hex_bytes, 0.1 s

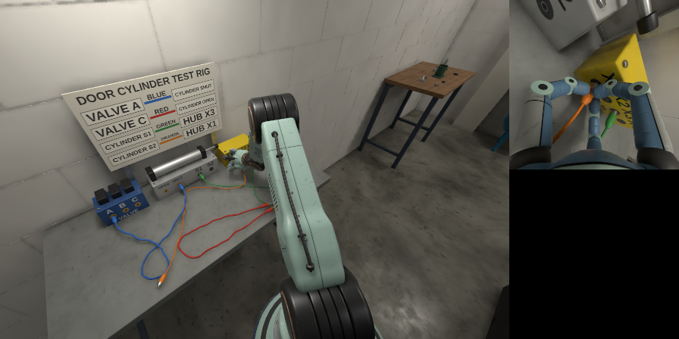R -110 658 779, -52 57 64, 49 -41 77, 9, tips 0 -15 133, 6 2 130, -13 8 132. Base. Camera 704, 0 68 73, 100 0 0

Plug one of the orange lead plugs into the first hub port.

800800800800800800E0F8007F080080D8018027F2803800800800800
